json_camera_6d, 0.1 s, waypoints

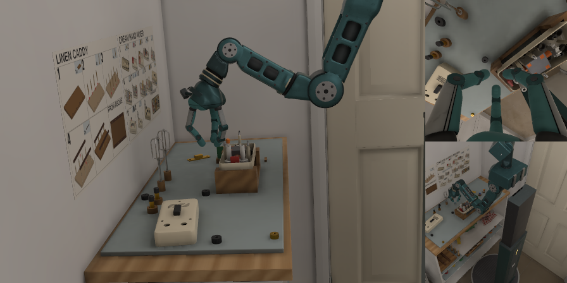R -5 -4 1485, 9 96 28, 97 -14 19, 30, tips 0 -23 152, 20 12 152, -20 12 152. Base. Camera 527, -8 -96 -25
{"arm": {"position": [-0.005, -0.004, 1.485], "rotation": [-0.226, -0.257, 0.940, 0.970, -0.144, 0.194], "gripper": 0.030, "thumb": [0.000, -0.023, 0.152], "index": [0.020, 0.012, 0.152], "middle": [-0.020, 0.012, 0.152]}, "base": [0.000, 0.000, 0.000]}

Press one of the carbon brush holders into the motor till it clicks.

{"arm": {"position": [-0.069, 0.038, 1.467], "rotation": [-0.222, -0.211, 0.952, 0.975, -0.077, 0.210], "gripper": 0.030, "thumb": [0.000, -0.023, 0.152], "index": [0.020, 0.012, 0.153], "middle": [-0.020, 0.012, 0.152]}, "base": [0.001, 0.000, 0.000]}
